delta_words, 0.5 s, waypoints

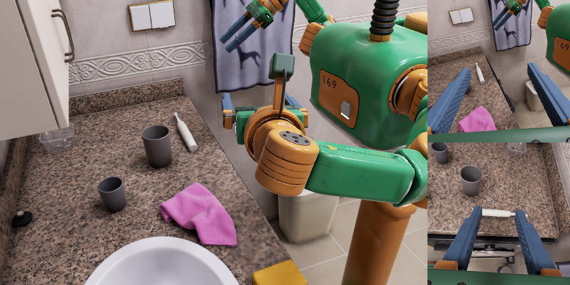R 22 333 995, -76 64 -10, -25 -15 96, 46. L 53 263 511, -4 19 98, 100 3 3, 80. Camera 642, -3 56 83, 100 5 0

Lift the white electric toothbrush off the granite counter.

R left 63 down 81 away 23 tipnear 15 cw 27 tipright 14 L right 0 tipaway 0
